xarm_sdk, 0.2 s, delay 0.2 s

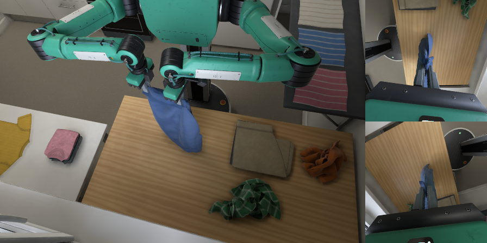R 461 -63 1232, 1 0 -100, -98 21 -1, 7. L 495 81 1234, 1 1 -100, 98 -20 1, 7. Base. Camera 916 263 1984, -40 -18 -90, -23 97 -9
right.set_servo_cartesian([461.4, -62.8, 1232.2, -179.6, 0.2, -101.9])
right.set_gripper_position(56)
left.set_servo_cartesian([494.9, 81.3, 1234.3, 179.6, -0.6, 78.2])
left.set_gripper_position(56)
base.move(0.0, 0.0, 0.0)

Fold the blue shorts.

right.set_servo_cartesian([461.4, -63.2, 1231.8, -179.5, 0.2, -102.1])
right.set_gripper_position(37)
left.set_servo_cartesian([495.2, 81.3, 1234.4, 179.6, -0.5, 78.0])
left.set_gripper_position(31)
